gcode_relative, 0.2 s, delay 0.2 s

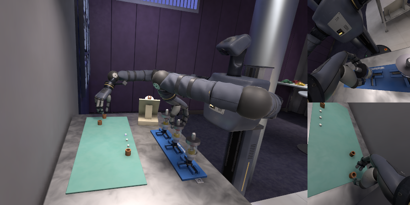R 684 -317 916, 0 0 -100, 71 70 0, 31, tips 15 24 124, 24 70 125, 6 69 126, -10 40 66, -22 39 60. L 410 107 986, -1 -1 -100, 94 34 -1, 44, tips 15 -16 124, 24 -76 126, 6 -75 125, -10 -42 56, -22 -42 51. Base. Camera 777 749 1281, -35 -90 -27, -94 34 8

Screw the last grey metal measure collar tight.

T2 G91 G1 X-0.6 Y0.5 Z0.0 A0.1 B-0.2 C-3.2 S29.7
